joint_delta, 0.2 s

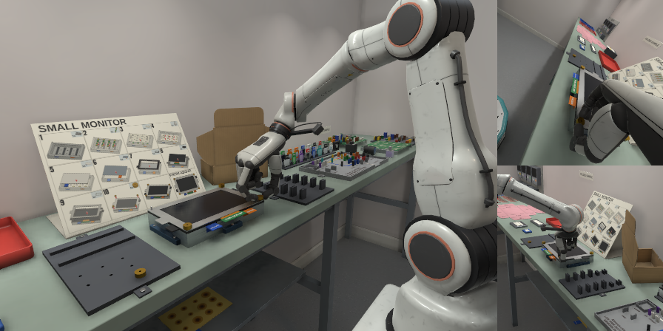R joints 24 10 106 14 90 -139, 520 -50 38, 0 5 -100, 27 96 4, 4, tips 25 47 154, 25 84 156, 9 62 98, -14 57 88, -30 57 79. Torso joints 355. Base. Camera 11 531 339, 66 -71 -25, -73 -68 -2

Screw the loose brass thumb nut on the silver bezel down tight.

R510400619628295719496t501505499i501496499m500500496r500501496l500501497 B500500500
